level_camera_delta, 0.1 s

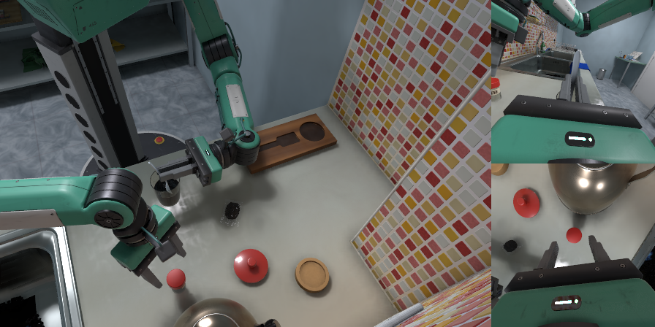R -108 652 217, 29 94 -18, -53 1 -85, 62. L -143 632 420, -88 -8 -47, -47 0 88, 10. Base. Camera 755, 5 81 58, 100 -7 0

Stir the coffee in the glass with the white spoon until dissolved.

R500500501500500500500 L498500511500500500497 B500500500
